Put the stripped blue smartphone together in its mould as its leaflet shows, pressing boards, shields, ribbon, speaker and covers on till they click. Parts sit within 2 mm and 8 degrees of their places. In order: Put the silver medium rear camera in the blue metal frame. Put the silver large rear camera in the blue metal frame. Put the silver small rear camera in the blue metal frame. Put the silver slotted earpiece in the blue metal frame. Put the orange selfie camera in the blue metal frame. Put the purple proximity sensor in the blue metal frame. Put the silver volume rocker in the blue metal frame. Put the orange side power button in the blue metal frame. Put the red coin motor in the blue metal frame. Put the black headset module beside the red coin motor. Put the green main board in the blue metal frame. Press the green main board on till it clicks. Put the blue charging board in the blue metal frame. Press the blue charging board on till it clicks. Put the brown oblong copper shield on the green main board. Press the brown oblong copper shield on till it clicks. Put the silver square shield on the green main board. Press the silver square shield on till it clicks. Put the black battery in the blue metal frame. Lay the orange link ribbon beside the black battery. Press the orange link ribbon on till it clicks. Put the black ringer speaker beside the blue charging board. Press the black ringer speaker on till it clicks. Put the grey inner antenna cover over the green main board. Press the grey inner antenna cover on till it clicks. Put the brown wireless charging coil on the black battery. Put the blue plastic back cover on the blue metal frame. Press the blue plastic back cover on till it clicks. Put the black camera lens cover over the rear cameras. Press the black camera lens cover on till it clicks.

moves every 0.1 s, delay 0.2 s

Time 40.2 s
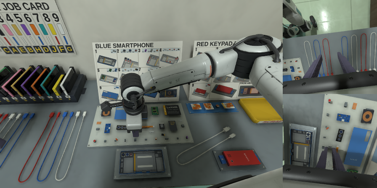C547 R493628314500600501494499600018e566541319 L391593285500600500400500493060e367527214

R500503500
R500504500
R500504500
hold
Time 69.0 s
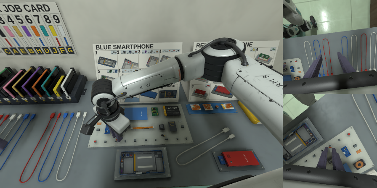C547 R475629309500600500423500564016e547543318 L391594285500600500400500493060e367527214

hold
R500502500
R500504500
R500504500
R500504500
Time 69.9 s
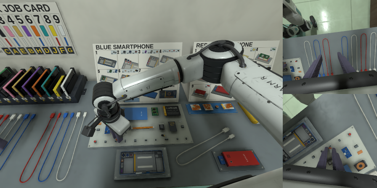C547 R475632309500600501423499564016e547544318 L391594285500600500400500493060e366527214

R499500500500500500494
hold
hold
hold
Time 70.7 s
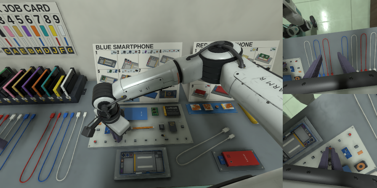C547 R475632309500600501423500564010e546544318 L391594285500600500400500493060e366527214

R500500500500500500497
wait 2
R500494500
R501488499500499500500
R507487494500493500500
R514490488500487500500
R520492481500484500500
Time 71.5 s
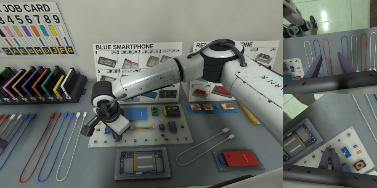C547 R475629308500600501422499562010e548542319 L391594285500600500400500493060e367527214

R525494475500484500500
R528496472500484499500
R529498472500484499500
R528499473499484499500
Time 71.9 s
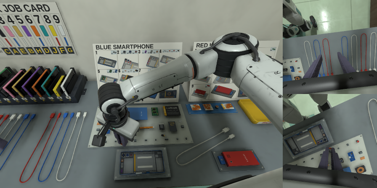C547 R484626299499600501409499542010e556539319 L391594285500600500400500493060e366527214

R528500473499484500500
R528501473499484500500
R526501474500484499500
R521502479500483499500
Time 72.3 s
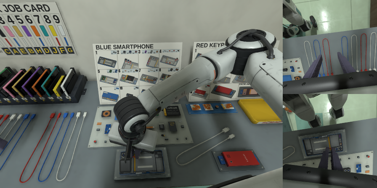C547 R495625289499600501402499522010e562538320 L391594285500600500400500493060e367527214

R515504485499485499500
R508505492499491499500
R503505497
R500503499
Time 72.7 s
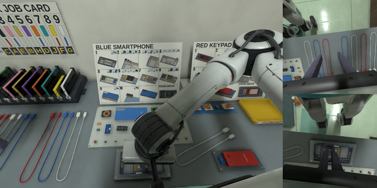C547 R505626279499600500400499496010e565539319 L391594285500600500400500493060e366527214

R500501500500500500500
hold
hold
hold
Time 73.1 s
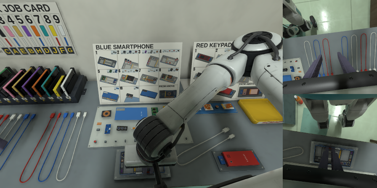C547 R505628279500600500400500495010e565539319 L391594285500600500400500493060e367527214

R499501500
R499502500
R500502500
hold
hold
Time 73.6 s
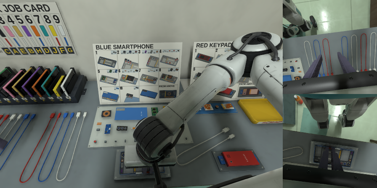C547 R505628279500600500400500495010e565540319 L391594285500600500400500493060e367527214

hold
hold
R500501500
R500503500
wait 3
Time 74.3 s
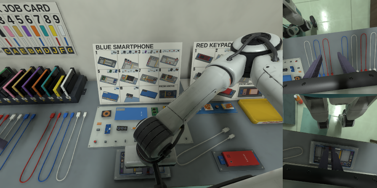C547 R505629279500600500400500495010e565540319 L391594285500600500400500493060e366527214

R500500500500500500504
hold
hold
hold
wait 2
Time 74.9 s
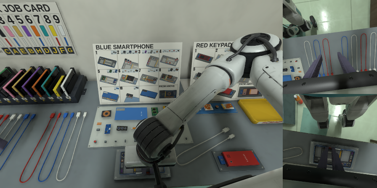C547 R505629279500600500400500495014e565540319 L391594285500600500400500493060e366527214

R500497500e498494500
R498495501
R487494506500501500500
R474495512500502500500
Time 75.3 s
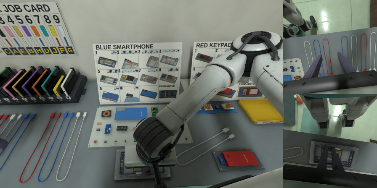C547 R505628279500600500400500495014e565539319 L391594286500600500400500493060e366527214

R462496518500502500500
R455498522500502500500
R452499524500502501500
R451499524500502501500
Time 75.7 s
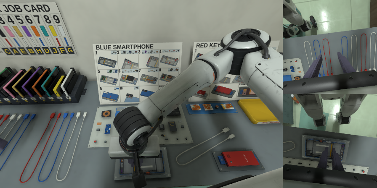C547 R490626286500600500400500498014e554538319 L391594285500600500400500493060e366527214

R451500524500502500500
R451501524501502501500
R452502524501502501500
R454503522501502501500
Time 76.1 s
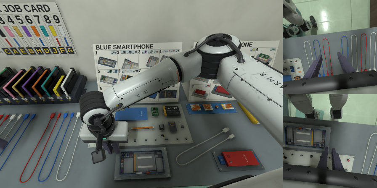C547 R469626296500600500400500501014e539541317 L391594285500600500400500493060e367527214

R463504518501502501500
R474505514501502501500
R486505508
R496504503
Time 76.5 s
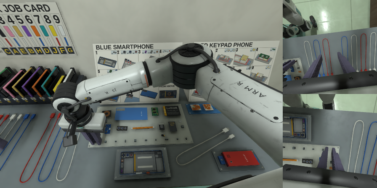C547 R452628304500600500400500504014e525544311 L391594285500600500400500493060e367527214

R500503501
hold
hold
hold
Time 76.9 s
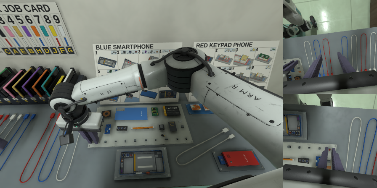C547 R451629305500600500400500504014e524544311 L391594285500600500400500493060e366527214

R501502500
R501504500
R501504500
R500503500
R500502500
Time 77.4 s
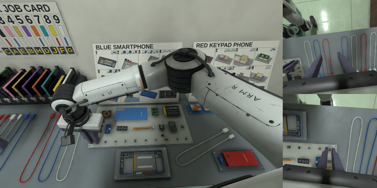C547 R451630305500600501400500504014e525545311 L391594285500600500400500493060e366527214

hold
R500500500500500500497
hold
hold
hold
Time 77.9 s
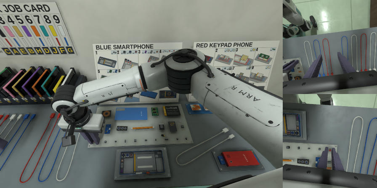C547 R452631305500600501400500504014e525545311 L391594285500600500400500493060e366527214

R500500500500500500497
hold
hold
hold
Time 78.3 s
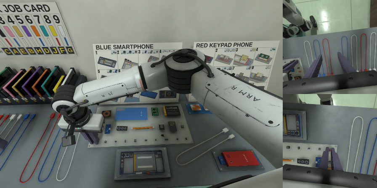C547 R452631305500600501400500504009e525545311 L391594285500600500400500493060e366527214

R500497500
R501495499
R511492497500499500500
R523491495500498500500
R536492493
R544495490499499500500
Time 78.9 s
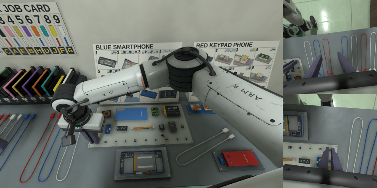C547 R455628304499600501400499503009e530543313 L391595285500600500400500493060e367527214

R548496489499498500500
R548498489500498499500
R548499489500498499500
R549500489
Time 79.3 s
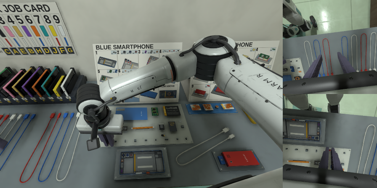C547 R474626300498600501400498501009e547540319 L391594285500600500400500493060e366527214

R549501489499499499500
R548501489499498499500e540495499
R547502490e541494496
R545503490500498499500e540496494
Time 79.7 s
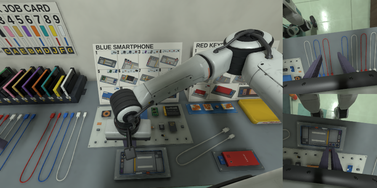C547 R495626295498600501400498499009e566538319 L391594285500600500400500493060e366527214

R537505492
R525506494499498499500
R513507497
R504506499
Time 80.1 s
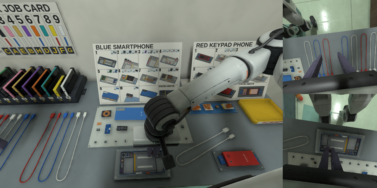C547 R512627291499600501400499496009e581537317 L391594285500600500400500493060e366527214

R501503500500500499500
R500501500
hold
hold
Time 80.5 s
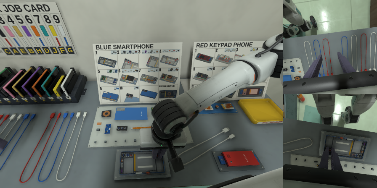C547 R514629291499600500400499495009e581538316 L391594285500600500400500493060e367527214

R500501501
R500502501
hold
hold
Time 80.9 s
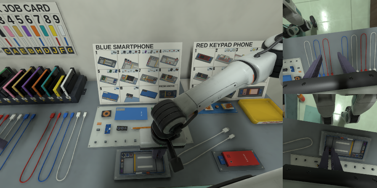C547 R514629291500600500400500495009e581538316 L391594285500600500400500493060e366527214

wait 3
R500501500
R500502500
hold
R500500500500500500504
hold
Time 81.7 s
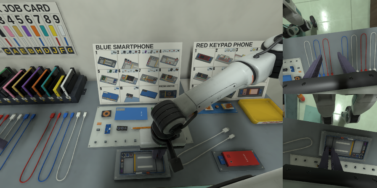C547 R514630291500600500400500495009e581539316 L391594285500600500400500493060e366527214

hold
hold
hold
hold
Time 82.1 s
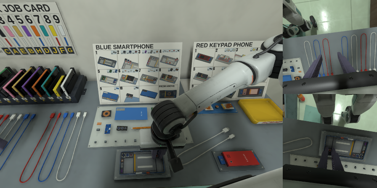C547 R514630291500600500400500495013e581539316 L391594285500600500400500493060e366527214

R500496500
R500492502500501500500
R504490513500506500500
R510492525500511500506
R515496537500514500500
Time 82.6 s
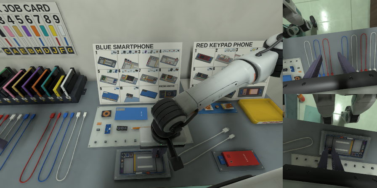C546 R515627293500600500400500499013e583537316 L391594285500600500400500493060e367527214

R517500543500514500500
R515503537500514500500
R511506527501513500500
R506507514501508500500
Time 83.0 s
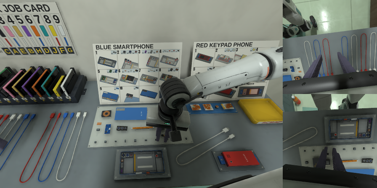C547 R521627310499600500402499520019e593536312 L391594285500600500400500493060e366527214

R502506504
R500504500
hold
hold
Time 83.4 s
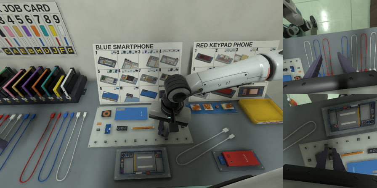C547 R523629313499600501404499527019e595537311 L391594285500600500400500493060e366527214

hold
R501502500
R501504500
R500504500500501500500e497499502
R500503500
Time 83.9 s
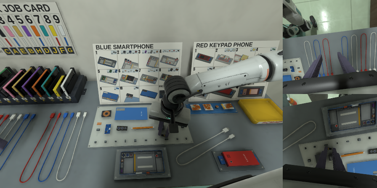C547 R523630313499600501404499526019e595538311 L391594285500600500400500493060e366527214

R500503500500500500500
R500505500
hold
R500501500
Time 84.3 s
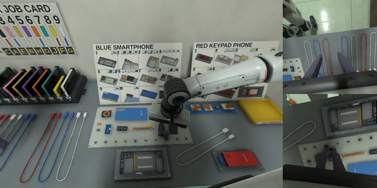C547 R523632313500600501404499527019e594538312 L391595286500600500400500493060e366527214

R500500500500500500497
hold
hold
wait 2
R500500500500500500497
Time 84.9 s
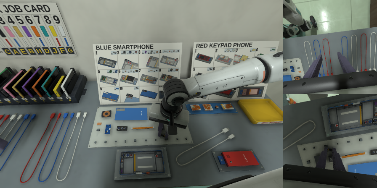C547 R523632313500600501404499527016e594538312 L391595285500600500400500493060e366527214

hold
R500500500500500500497
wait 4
R500494500
R500488498500499500500
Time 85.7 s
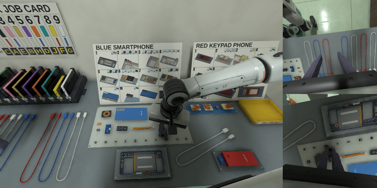C547 R523632313500600501404499527013e594538312 L391595285500600500400500493060e366527214

R497485490500494500500
R493486481500489500500
R489491470500486500500
R487496463500486500500
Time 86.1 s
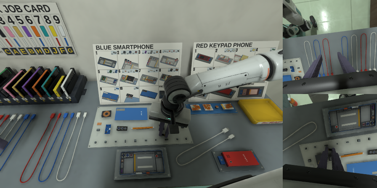C547 R523628311499600501403499523013e594537311 L391595285500600500400500493060e366527214

R489502467500486500500
R492505476499487500500
R496507487499492500500
R499506496e495501501
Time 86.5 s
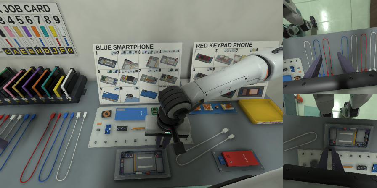C546 R518626298499600501400499502013e588536314 L391595286500600500400500493060e367527214

hold
hold
R500500500
hold
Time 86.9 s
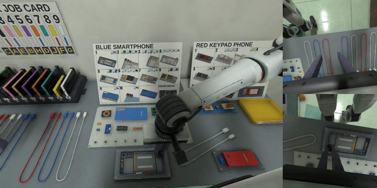C547 R517628294499600500400499495013e586537315 L391594285500600500400500493060e367527214

hold
hold
R500502501
R501503501
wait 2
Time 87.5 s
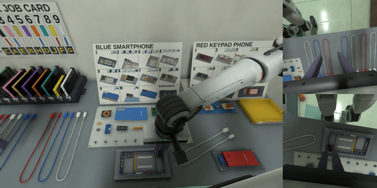C547 R517628295499600500400499495013e586537315 L391594285500600500400500493060e366527214

hold
hold
hold
R500500500500500500504
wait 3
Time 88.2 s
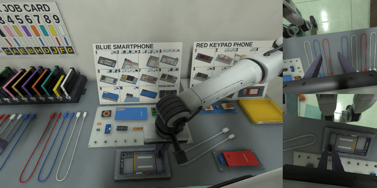C547 R517629295499600500400499495017e586537315 L391594285500600500400500493060e366527214

hold
hold
R500497500
R500494502
R501494514
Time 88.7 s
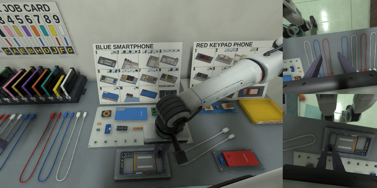C547 R517628295499600500400499495017e586537315 L391594285500600500400500493060e366527214

R501495528500500500495
R501497540
R502498549
R503499553
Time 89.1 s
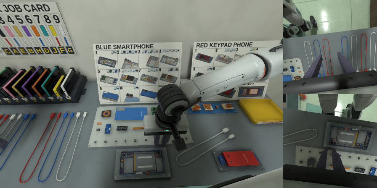C547 R517626303499600500400499495017e588535314 L391594285500600500400500493060e366527214

R503500553e497496501
R503502552e495498502
R502503549
R502504539
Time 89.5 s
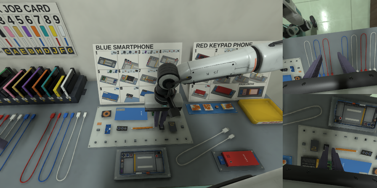C547 R518626326499600500400499495012e589535314 L391595286500600500400500493060e366527214

R501504529
R500505515
R500505505
hold
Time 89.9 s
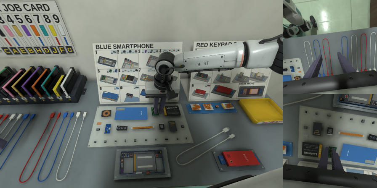C547 R519628341499600500400499495012e586536315 L391594285500600500400500493060e366527214

hold
hold
hold
R500502500
R501504500
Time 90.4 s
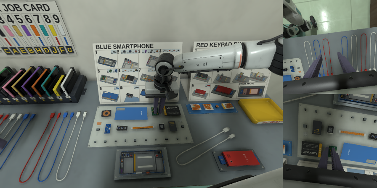C547 R519628341499600500400499495012e586536315 L391594285500600500400500493060e366527214

R501505500
R500504500
R500503499
hold
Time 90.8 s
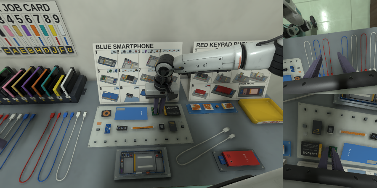C547 R519630342499600500400499495012e585537315 L391594285500600500400500493060e366527214

hold
R500501500500500499497
hold
R500501500500500500500
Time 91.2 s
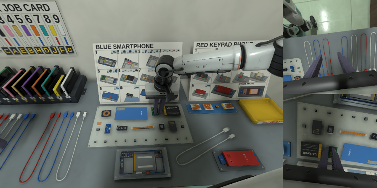C547 R519630342499600501400500495012e585537315 L391594286500600500400500493060e366527214

hold
R501501500500500500497
hold
hold
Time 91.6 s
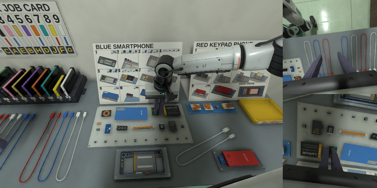C546 R519630342499600501400499495003e585537315 L391594285500600500400500493060e366527214

hold
R500498500
R499495498
R494491489
R489490477
R484491466
